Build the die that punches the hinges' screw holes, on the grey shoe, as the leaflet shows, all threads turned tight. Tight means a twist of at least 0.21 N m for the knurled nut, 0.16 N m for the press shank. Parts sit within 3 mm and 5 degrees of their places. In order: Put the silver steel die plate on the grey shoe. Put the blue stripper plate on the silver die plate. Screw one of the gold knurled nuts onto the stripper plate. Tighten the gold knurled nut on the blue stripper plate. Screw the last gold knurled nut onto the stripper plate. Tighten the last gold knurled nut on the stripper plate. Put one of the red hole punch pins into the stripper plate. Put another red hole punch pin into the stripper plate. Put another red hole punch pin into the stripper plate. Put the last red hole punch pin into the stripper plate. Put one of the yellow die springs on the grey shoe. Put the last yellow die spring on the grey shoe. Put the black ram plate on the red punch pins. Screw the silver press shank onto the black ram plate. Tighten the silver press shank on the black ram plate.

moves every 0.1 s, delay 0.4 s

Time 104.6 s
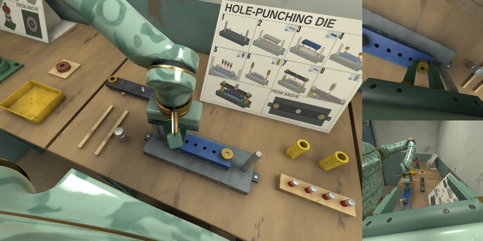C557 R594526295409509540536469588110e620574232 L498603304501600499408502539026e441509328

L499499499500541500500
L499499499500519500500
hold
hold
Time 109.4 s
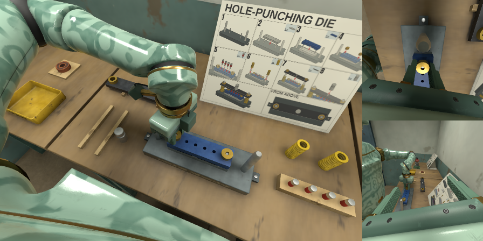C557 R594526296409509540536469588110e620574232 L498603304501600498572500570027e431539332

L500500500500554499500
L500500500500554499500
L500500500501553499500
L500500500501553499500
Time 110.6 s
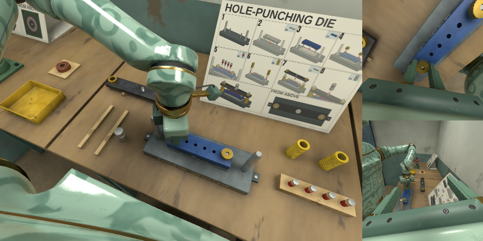C557 R594526295409509540536469588110e620574232 L498603304501600499498499400027e435521331

L500500499500553500500
L500500499500554500500
L500500499500554500500
L500500499500553500500e505487497
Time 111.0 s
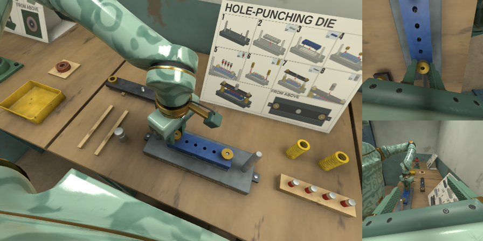C557 R594526295409509540536469588110e620574231 L498603304501600499419500441027e437515330

L500500499500553499500
L500500499500553499500
L499500499500553499504
L499500499500554500500
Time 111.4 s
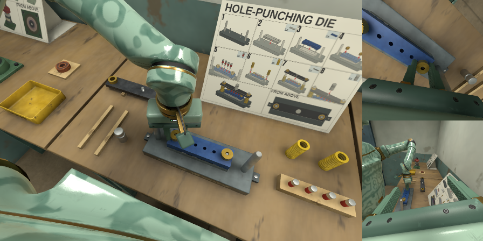C557 R594526295409509540536469588110e620574232 L498603304501600499402501520027e440510329

L499499499500554500500
L499499499500549500500
L500499500500530500500
L500499500500511500500
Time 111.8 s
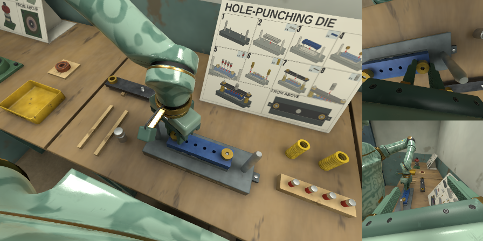C557 R594526295409509540536469588110e620574232 L498602304501600499448502585027e442506327

hold
hold
L500500499500499500511
L500500499500496500500
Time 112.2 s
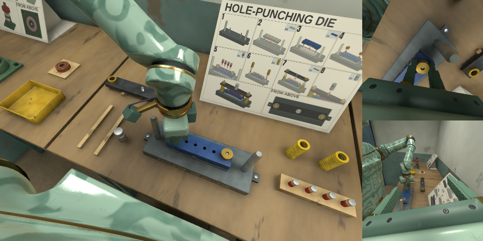C557 R594526295409509540536469588110e620574232 L498602304501600499493501600027e443504326

L500500499500477500500
L499500500500457500500e496504502
L499500500500448500500
L500500500500446500500
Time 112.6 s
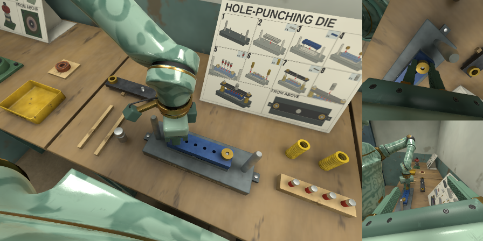C557 R594526295409509540536469588110e620574232 L498603304501600499492501600038e443504326

L500500500500447500500
L500500500500447500500
L500500499500446500500
L499499500500447500500
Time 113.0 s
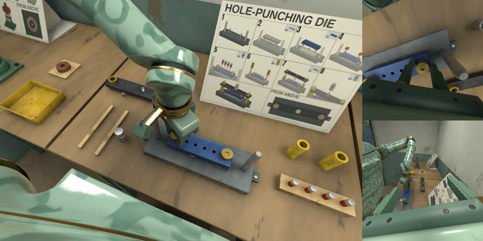C557 R595526296409509540536469588110e620574232 L498603304501600498426502568038e441508328

L500499500500447500500e496507502
L500500499500447500500
L500500499500447501500
L500500500500447500500
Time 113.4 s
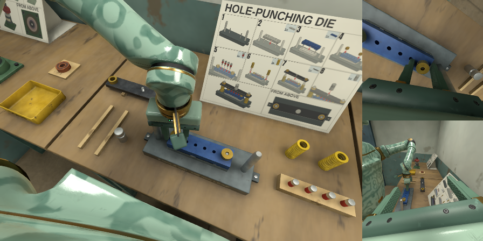C557 R594526296409509540536469588110e620574232 L498603304501600499400501492038e439513329

L500500500500446500500
L499500499500446500500
L500500499500447500500
L500499500500447500500e497509501
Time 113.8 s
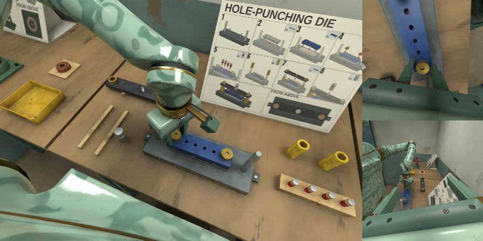C557 R594526295409509540536469588110e620574232 L498603304501600499438500422038e437517330

L500499500500447500500
L500500500500447500500
L500500499500447501500
L500500500500447501500
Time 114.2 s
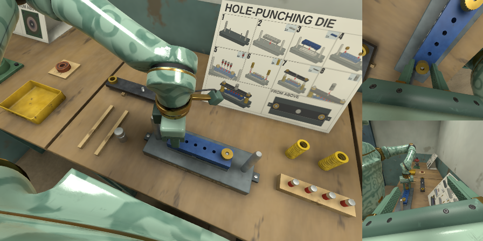C557 R594526295409509540536469588110e620574231 L498603304501600499515498401038e435522331

L500500500500446500500
L499500499500446500500
L499500499500447500500e498511500
L500499500500447500500
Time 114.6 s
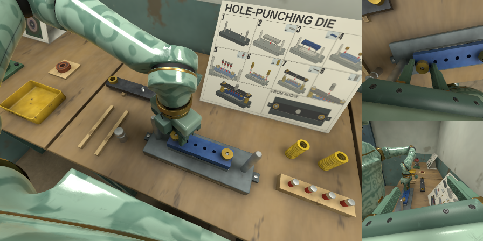C557 R595526296409509540536469588110e620574231 L498603304501600499583499444038e433528332

L500499500500447500500
L500500499500447500500
L500500499500447500500
L500500500500450500500
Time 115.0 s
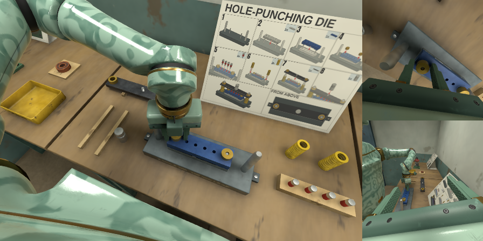C557 R594526295409509540536469588110e620574231 L498603304501600499597499523038e432534332

L500500500500469500500
hold
hold
L500499499500501500482
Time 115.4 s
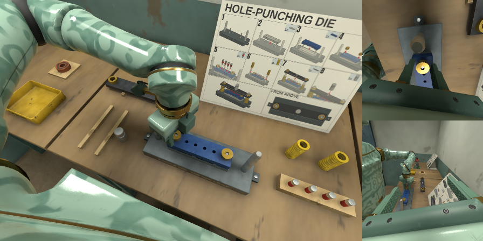C557 R594526295409509540536469588110e620574232 L498603304502600499559500581038e431540332

hold
L500500500500500500500
hold
L500500500500504500500
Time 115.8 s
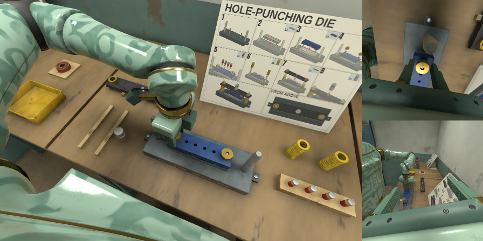C557 R594526295409509540536469588110e620574232 L498603304501600499544500590027e430542332

L500500500500523500500
L500500500500543500500e503484501
L500500500500551500500
L500500500501553500500
L500500500501554500500
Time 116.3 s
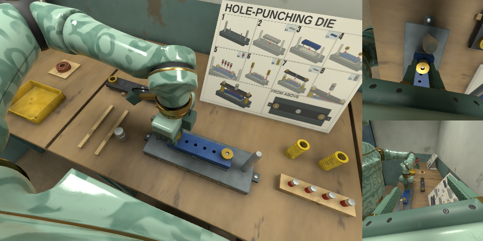C557 R594526295409509540536469588110e620574232 L498603304501600499550500586027e430541332

L500500500500553500500
L500500500500553500500
L500500500500554499500
L500500500500554499500
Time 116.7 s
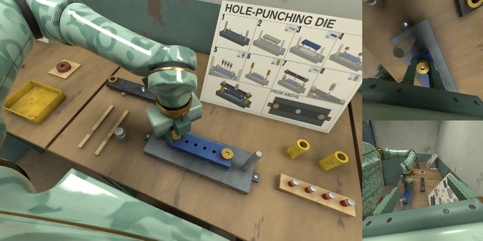C557 R595526296409509540536469588110e620574232 L498603304501600499597499526027e432534332

L500500500500553499500e506484498
L501499500500553499500
L501499500500553499500
L501499500500553499500
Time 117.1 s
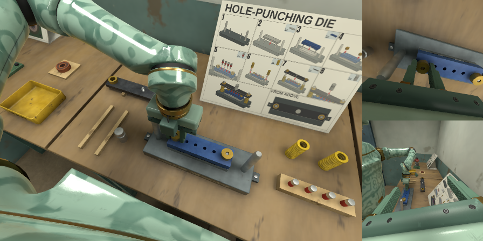C557 R594526296409509540536469588110e620574232 L498603304501600498584499446027e433528332

L501499500500554499500
L501499500500554499500
L501499499500553499500
L500499499500553499500
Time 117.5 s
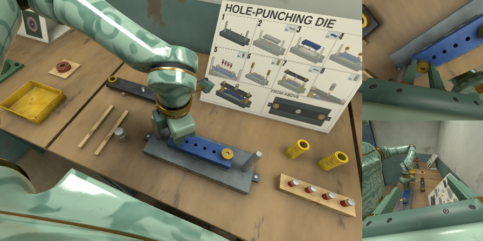C557 R594526296409509540536469588110e620574231 L498603304501600499529498404027e435523332

L500499499500554499500
L500499499500554499500e506487496
L500499499500553500500
L500499499500553500500
